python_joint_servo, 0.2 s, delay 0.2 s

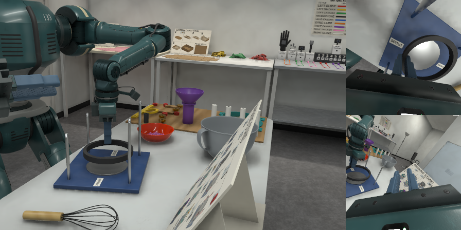R joints 70 57 -69 75 -12 61 -134, 569 -218 307, 24 97 -1, 69 -16 71, 20. L joints 89 28 -105 110 -96 76 -47, 387 71 73, 0 0 -100, 77 -64 0, 8. Torso joints 342. Base. Camera 1096 -540 439, -58 76 -29, 79 62 4
right.servo_j([1.215, 1.003, -1.203, 1.308, -0.217, 1.058, -2.336])
right.gripper.move(0.020)
left.servo_j([1.558, 0.485, -1.838, 1.922, -1.674, 1.320, -0.817])
left.gripper.move(0.008)
torso.move(0.342)
base.move(0.000, 0.000, 0.000)

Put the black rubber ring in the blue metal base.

left.servo_j([1.530, 0.482, -1.856, 1.909, -1.711, 1.296, -0.815])
left.gripper.move(0.000)
